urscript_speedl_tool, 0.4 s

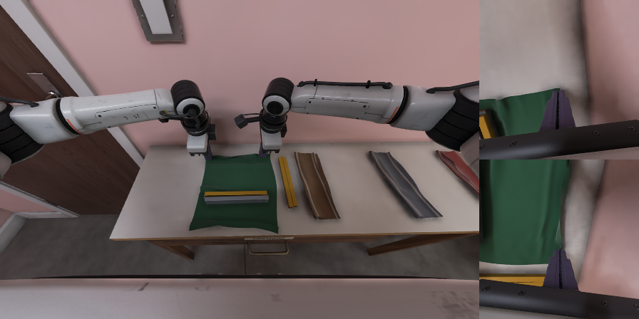R 84 444 375, 0 98 21, -2 -21 98, 2. L -113 444 365, -1 98 21, -2 -21 98, 2. Base. Head 0 52. Camera 1273, 0 79 61, 100 0 0

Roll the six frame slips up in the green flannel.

speedl(in_tool([-0.001, 0.007, 0.023, -0.03, 0.00, 0.00]), a=5) # right
rq_move(249) # right
speedl(in_tool([0.000, 0.006, 0.023, -0.03, 0.00, 0.00]), a=5) # left
rq_move(248) # left
set_base([0.000, 0.000, 0.000])
set_head([0.00, 0.00])
